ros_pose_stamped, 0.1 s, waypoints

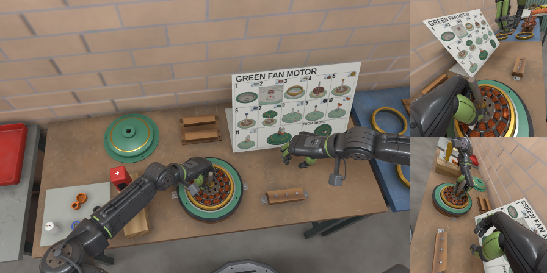R 447 -134 965, -1 -1 -100, 58 81 -1, 24, tips 15 27 125, 24 67 125, 6 66 126, -10 40 66, -21 39 59. L 455 117 853, -24 -33 -91, -75 66 -4, 10, tips 16 -27 125, 16 -59 125, 7 -45 63, -10 -43 56, -22 -42 51. Base. Camera 139 171 1799, 45 -6 -89, -13 -99 0
right_pose: {position: {x: 0.4466, y: -0.1343, z: 0.9651}, orientation: {x: -0.304, y: -0.953, z: 0.005, w: 0.002}}
right_gripper: {position: 0.0243}
right_thumb: {thumb_x: 0.0150, thumb_y: 0.0271, thumb_z: 0.1248}
right_index: {index_x: 0.0236, index_y: 0.0668, index_z: 0.1254}
right_middle: {middle_x: 0.0061, middle_y: 0.0661, middle_z: 0.1256}
right_ring: {ring_x: -0.0100, ring_y: 0.0400, ring_z: 0.0658}
right_little: {little_x: -0.0211, little_y: 0.0386, little_z: 0.0594}
left_pose: {position: {x: 0.4554, y: 0.1165, z: 0.8529}, orientation: {x: 0.399, y: -0.892, z: 0.105, w: 0.182}}
left_gripper: {position: 0.0098}
left_thumb: {thumb_x: 0.0159, thumb_y: -0.0272, thumb_z: 0.1249}
left_index: {index_x: 0.0158, index_y: -0.0593, index_z: 0.1251}
left_middle: {middle_x: 0.0069, middle_y: -0.0445, middle_z: 0.0631}
left_ring: {ring_x: -0.0101, ring_y: -0.0431, ring_z: 0.0561}
left_little: {little_x: -0.0220, little_y: -0.0418, little_z: 0.0509}
base: {forward: 0.0000, left: 0.0000, turn_left: 0.000}

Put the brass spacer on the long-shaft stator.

right_pose: {position: {x: 0.4468, y: -0.1346, z: 0.9650}, orientation: {x: -0.304, y: -0.953, z: 0.005, w: 0.002}}
right_gripper: {position: 0.0250}
right_thumb: {thumb_x: 0.0153, thumb_y: 0.0270, thumb_z: 0.1249}
right_index: {index_x: 0.0236, index_y: 0.0667, index_z: 0.1254}
right_middle: {middle_x: 0.0061, middle_y: 0.0664, middle_z: 0.1260}
right_ring: {ring_x: -0.0102, ring_y: 0.0400, ring_z: 0.0650}
right_little: {little_x: -0.0214, little_y: 0.0396, little_z: 0.0581}
left_pose: {position: {x: 0.4556, y: 0.1157, z: 0.8530}, orientation: {x: 0.398, y: -0.893, z: 0.107, w: 0.182}}
left_gripper: {position: 0.0078}
left_thumb: {thumb_x: 0.0158, thumb_y: -0.0270, thumb_z: 0.1249}
left_index: {index_x: 0.0163, index_y: -0.0601, index_z: 0.1250}
left_middle: {middle_x: 0.0068, middle_y: -0.0447, middle_z: 0.0644}
left_ring: {ring_x: -0.0103, ring_y: -0.0426, ring_z: 0.0572}
left_little: {little_x: -0.0216, little_y: -0.0418, little_z: 0.0509}
base: {forward: 0.0002, left: 0.0000, turn_left: 0.000}
